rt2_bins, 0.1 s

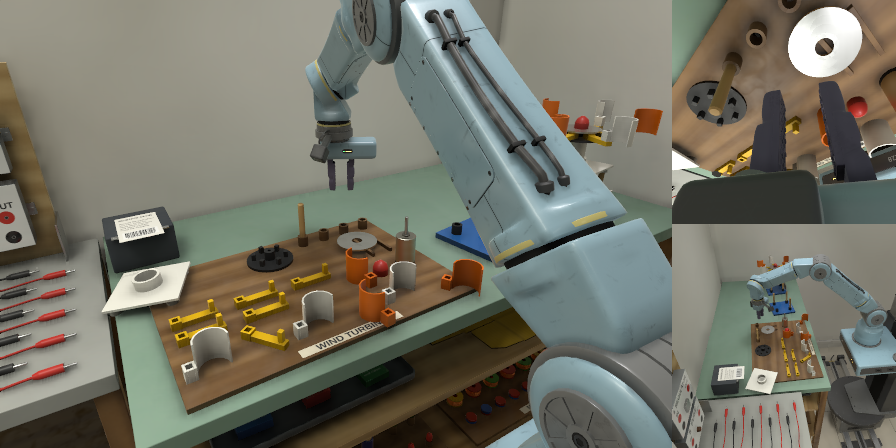R 672 -92 132, 0 0 -100, -53 -85 0, 23. Base. Camera -38 291 417, 80 -43 -42, -48 -87 -3

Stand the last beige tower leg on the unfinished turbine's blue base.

0 133 146 126 128 128 130 175 128 128 128
